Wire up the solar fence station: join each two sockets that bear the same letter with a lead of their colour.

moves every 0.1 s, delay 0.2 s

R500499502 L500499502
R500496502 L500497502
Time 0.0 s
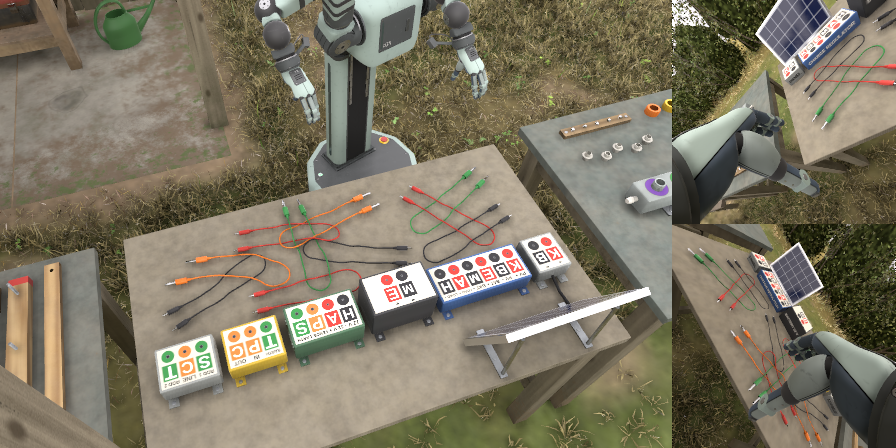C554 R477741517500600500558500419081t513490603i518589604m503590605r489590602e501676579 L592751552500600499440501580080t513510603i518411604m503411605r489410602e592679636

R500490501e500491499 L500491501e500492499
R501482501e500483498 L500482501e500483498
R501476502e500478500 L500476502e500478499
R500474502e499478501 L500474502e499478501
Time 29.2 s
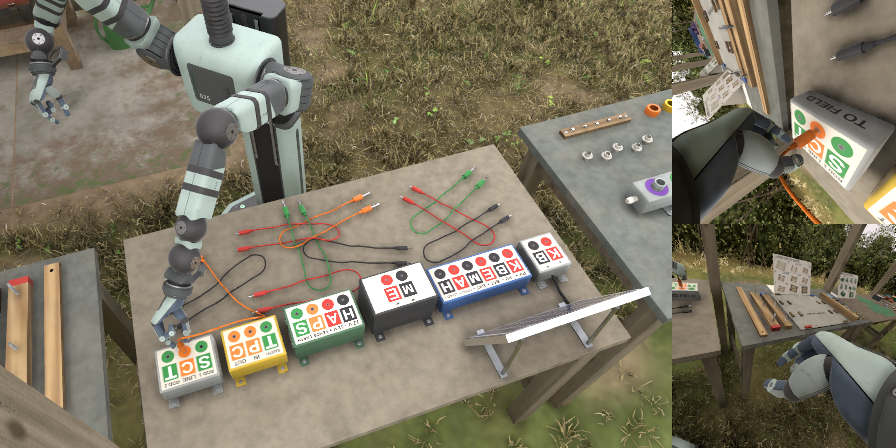C554 R308748516546584471447500415014t512521605i513558605m505536563r491534556e338662548 L407783367537567435593478530012t512478604i512443605m506463562r491466556e434702457

Lt500499500i500501500
L501501501t500495500i500504500
L501501501
Li500504500
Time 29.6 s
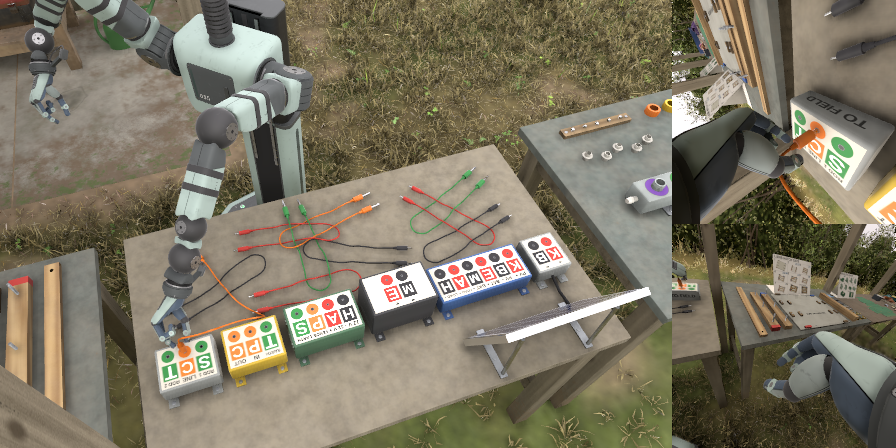C554 R307748516546584471447500415014t512521605i513558605m505536563r491534556e338662548 L407783367537567435593478530010t512477604i512444605m506463562r491466556e434702457

Lt500496500i500504500
Lt500496500i500504500
Lt500496500i500505500
L501500500t500496500i501505500
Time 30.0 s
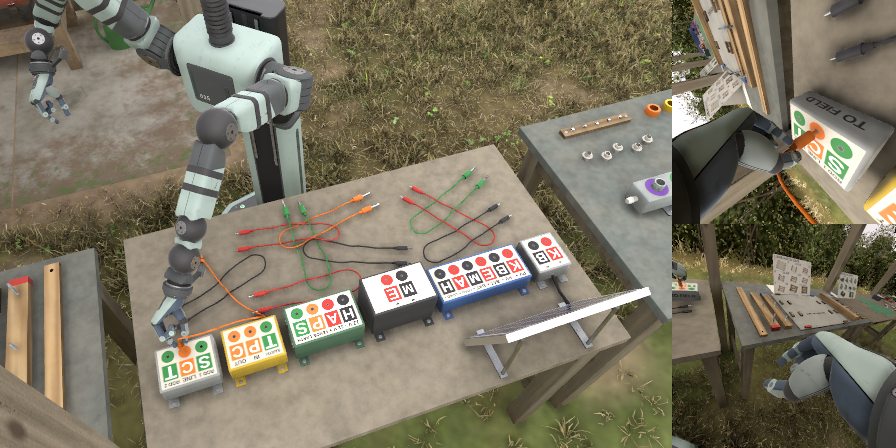C554 R307748516546584471447500415014t512521605i513558605m505536563r491534556e338662548 L407783367537567435593478530002t512471604i513449605m506463562r491466556e434702457

Lt500496500i501506500
Lt500501500i501507500
L502501501i501507499
L502504501t500495499i501507498
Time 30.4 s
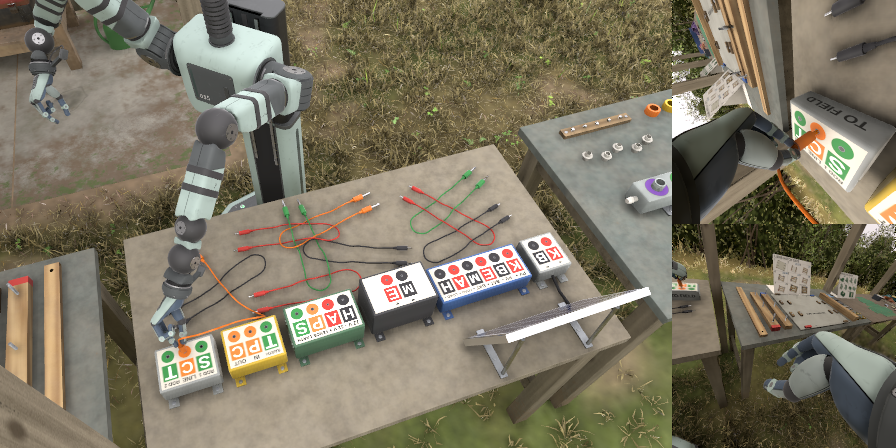C554 R307748516546584471447500415014t512521605i513558605m505536563r491534556e338662548 L407783367537567435593478530000t512470605i513452607m505463562r491466556e434702456

L503508501t501487497i502512496m500500499r500500498
L504511502t502481494i503517493m500500497
L505514502t503479492i504519491r500500497
L506517502m500500497
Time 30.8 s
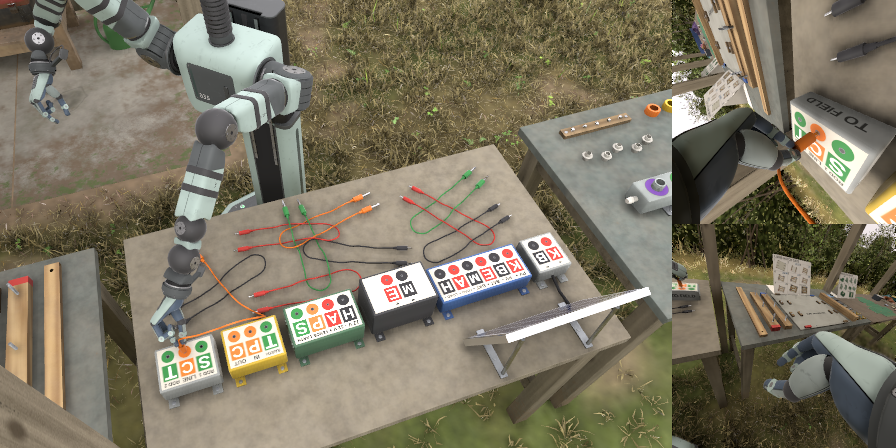C554 R307748516546584471447500415014t512521605i513558605m505536563r491534556e338662548 L406784367536566434593479530000t512470605i514455606m506463561r491466554e434703456

L507519502m500500497r500500498
L507519502r500500498
L507518502
L508521503t502480492m500500497r500500498
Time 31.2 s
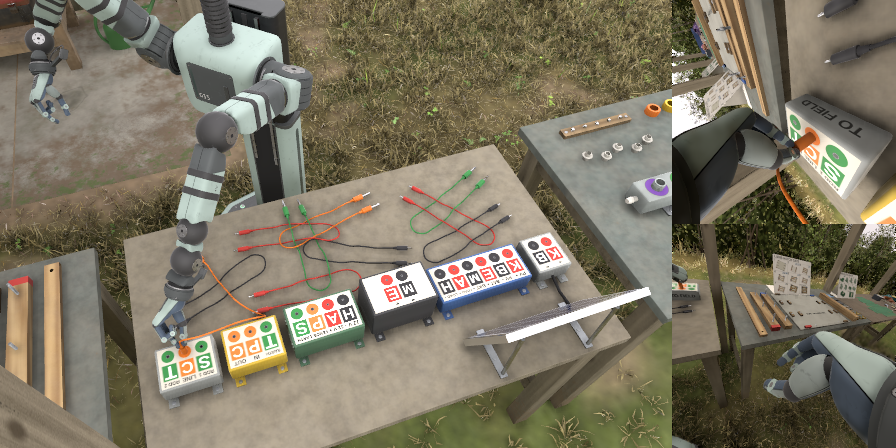C554 R307748516546584471447500415014t512521605i513558605m505536563r491534556e338662548 L406787367536566434593480530000t512469605i514455606m506463557r491466552e434705456

L509524503
L510524503r500499498
Lm500499498r500499498
L509518502
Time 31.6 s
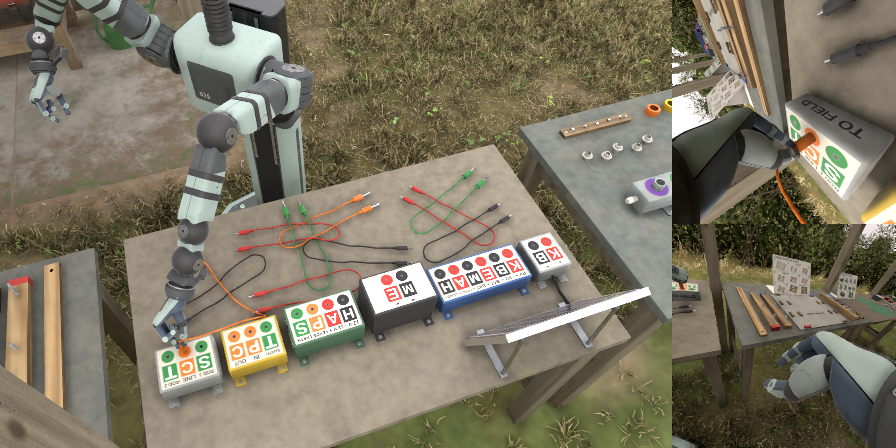C554 R307748517546584471447500415014t512521605i513558605m505536563r491534556e338662547 L406787367535565432593481530000t512469605i513454606m506463554r491466550e434706455

L507512501
L504506500r500499498
L503500500
L503500500
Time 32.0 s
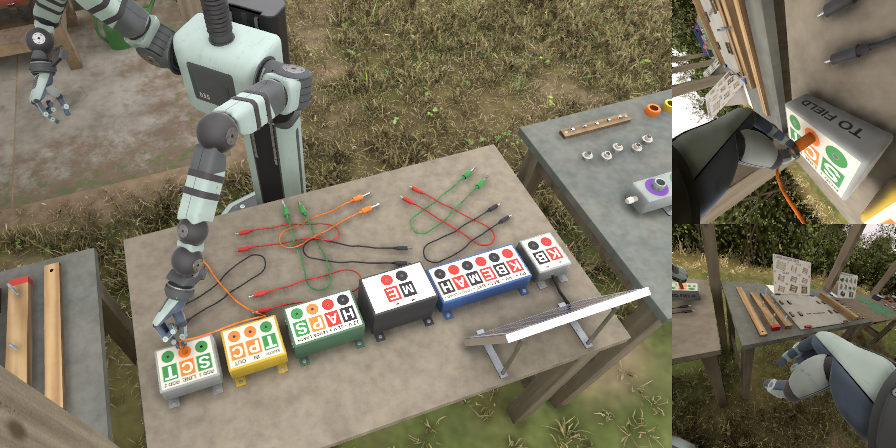C554 R307748516546584471447500415014t512521605i513558605m505536563r491534556e338662547 L406787367536566434593479530000t512468605i513454606m506462553r491465548e434705456

L503500500
hold
hold
Lt502481493
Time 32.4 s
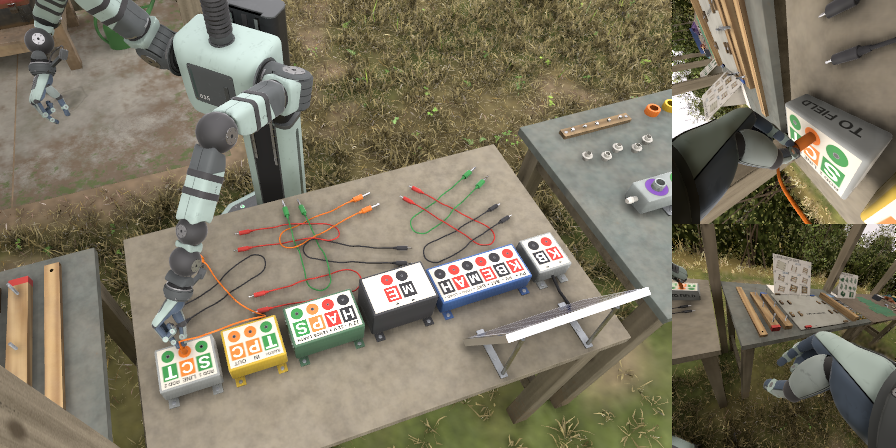C554 R307748516546584471447500415014t512521605i513558605m505536563r491534556e338662548 L406786367536567435593478530000t513468605i514454606m506462553r491464547e434704456

Lt501488495i502512495m500500501r500501502
Lt500501499i500499499m500501505r500501504
Lt499510499i499489499m500501506r500502508
Lt499512500i499488499m500501504
Li499488499
Lt500504500i500493500m500500502r500500502
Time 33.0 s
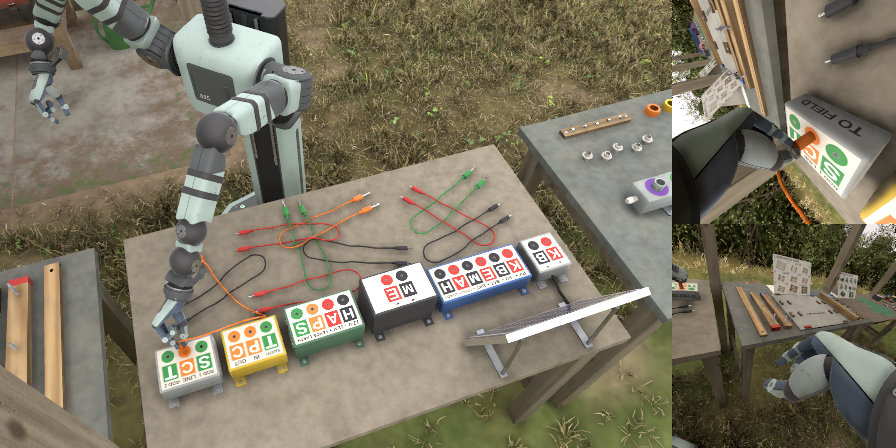C554 R307748516546584471447500415014t512521605i513558605m505536563r491534556e338662548 L407786367537567435593478530004t513473604i513449605m506463558r491466552e434704456

Li500499500
Li500501501m500500503
hold
L501498502
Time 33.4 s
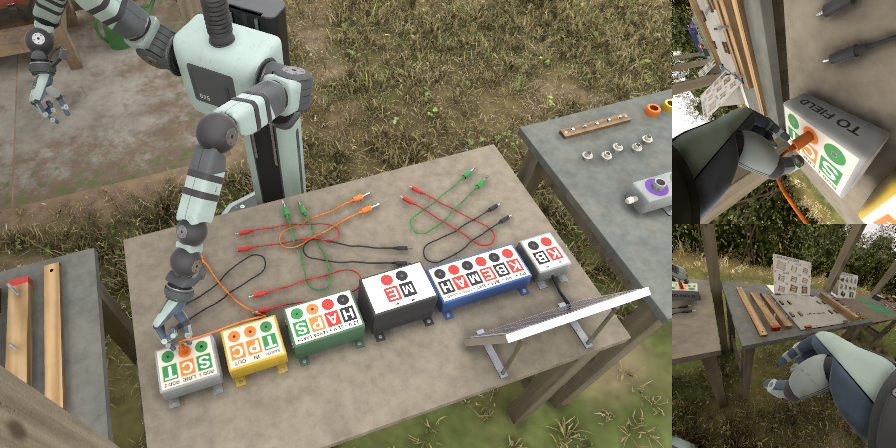C554 R307748516546584471447500415014t512521605i513558605m505536563r491534556e338662548 L407787367537567435593478530014t512479604i513441605m506463561r491466555e434705456

L499492507i500501500
L496485513
L494480520503498502500
L495479525506496504500
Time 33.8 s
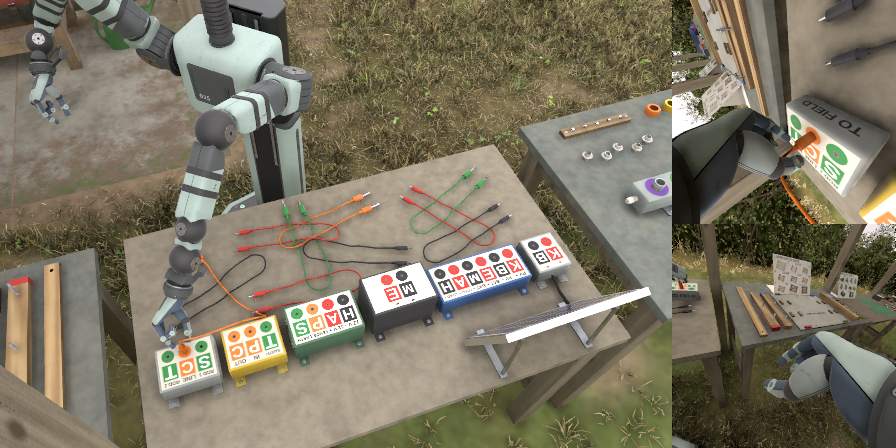C554 R308748516546584471447500415014t512521605i513558605m505536563r491534556e338662548 L406784370537567435593478530014t512479604i513442606m506464562r491466555e433701458

L497482525510494505500
L498487523513493507500
L500490522515492508500e515484500
L501492522515492508500e517486499
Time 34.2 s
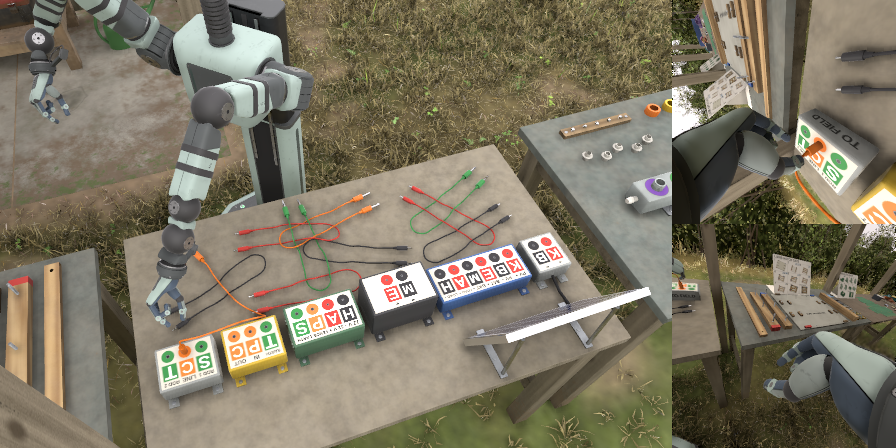C554 R307748516546584471447500415014t512521605i513558605m505536563r491534556e338662548 L404777381536577448592480534014t512479604i513442605m506463562r491466555e434690462

L501493523514492508500
L502495524514493509500
L502496524514493510500
L503498524514492510500
